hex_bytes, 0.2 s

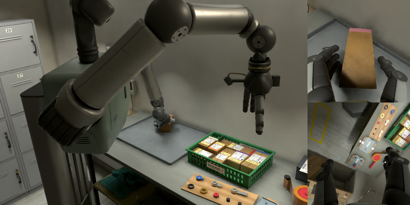R 281 392 804, 0 100 0, 18 0 98, 126, tips 0 -75 145, 23 74 147, 0 74 147, -23 74 147. L 20 821 1693, 17 62 76, 98 -1 -20, 98, tips 0 59 145, 23 -56 147, 0 -57 147, -23 -57 147. Base. Camera 869, -3 37 93, 100 7 0

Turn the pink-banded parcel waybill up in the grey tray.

8057FF7FD8008008000008008008008008008008008008008008008007E97F780980080080036C800800800800800800800800800800800800800800800
